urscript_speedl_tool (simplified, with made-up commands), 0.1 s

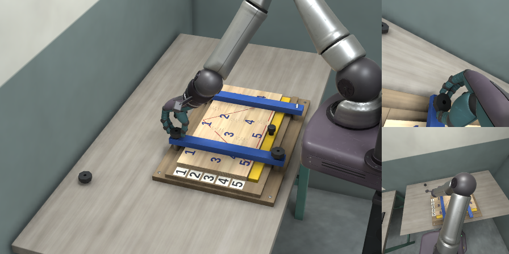R -67 1070 1458, 0 100 1, -78 0 63, 29, tips 12 23 124, 24 67 125, 5 67 125, -11 43 56, -22 41 51. Base. Camera 1148, -1 59 81, 100 2 0

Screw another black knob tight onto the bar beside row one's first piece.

speedl(in_tool([0.000, 0.000, 0.000, 0.00, 0.00, 0.00]), a=5)
rq_move(173)
set_thumb([-0.027, -0.079, 0.011])
set_index([0.005, 0.046, 0.006])
set_middle([0.000, 0.042, 0.007])
set_ring([0.000, 0.000, 0.000])
set_little([0.000, 0.000, 0.000])
set_base([0.000, 0.000, 0.00])
